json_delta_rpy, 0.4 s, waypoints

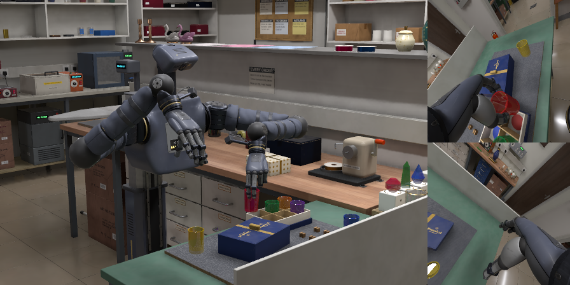R 548 -307 356, 0 0 -100, 100 0 0, 96, tips 15 -12 123, 21 106 124, 4 106 125, -13 107 122, -28 104 102. L 436 64 148, 0 0 -100, -67 74 0, 45, tips 15 -15 124, 24 -75 125, 7 -75 126, -10 -41 58, -22 -41 53. Base. Camera 1796 -1343 737, -73 66 -21, 67 74 -1

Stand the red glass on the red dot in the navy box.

{"right": {"position": {"x": 0.1, "y": -0.7, "z": -0.1}}, "left": {"position": {"x": -1.7, "y": 40.9, "z": -10.7}, "rotation": {"roll": 0.1, "pitch": 0.2, "yaw": -0.1}, "grip": 0.31, "thumb": {"thumb_x": 0.6, "thumb_y": -12.6, "thumb_z": -1.8}, "index": {"index_x": -1.3, "index_y": 5.7, "index_z": -0.9}, "middle": {"middle_x": -0.4, "middle_y": 6.5, "middle_z": -2.3}, "ring": {"ring_x": -0.5, "ring_y": -1.2, "ring_z": -2.0}, "little": {"little_x": 0.0, "little_y": -0.9, "little_z": -1.9}}}
